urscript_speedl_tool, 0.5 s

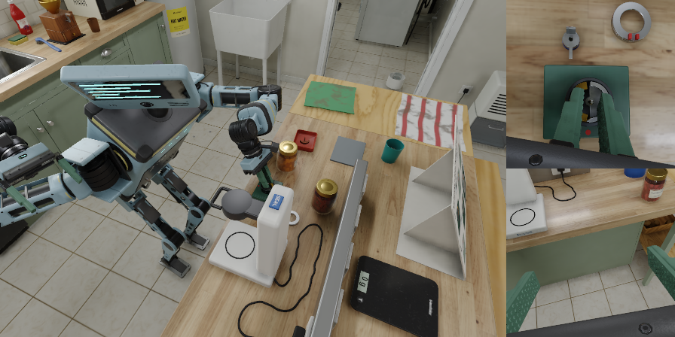R -489 567 454, 69 53 -48, -50 -13 -86, 110. L 48 777 666, 39 88 -27, -57 0 -82, 16. Base. Camera 847, 0 73 69, 100 0 0

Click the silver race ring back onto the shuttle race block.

speedl(in_tool([0.000, 0.000, 0.000, 0.00, 0.00, 0.00]), a=5) # right
rq_move(0) # right
speedl(in_tool([0.130, 0.039, 0.003, 0.03, -0.04, -0.03]), a=5) # left
rq_move(110) # left
set_base([0.000, 0.000, 0.000])
